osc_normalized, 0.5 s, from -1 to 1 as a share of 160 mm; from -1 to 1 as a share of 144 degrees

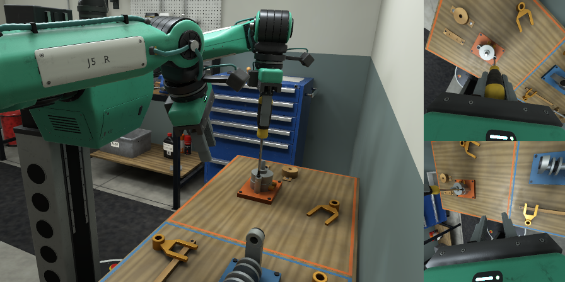R 453 -240 195, 16 39 -91, 10 -92 -38, 32. L 528 -29 209, -1 -1 -100, 28 -96 1, 29. Base. Camera 615 -777 398, -26 91 -32, 96 29 4

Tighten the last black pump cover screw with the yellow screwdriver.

[0.000, 0.000, 0.000, 0.000, 0.000, 0.000, 0.42, 0.004, -0.002, -0.001, 0.000, -0.003, -0.361, 1.00, 0.000, 0.000, 0.000]
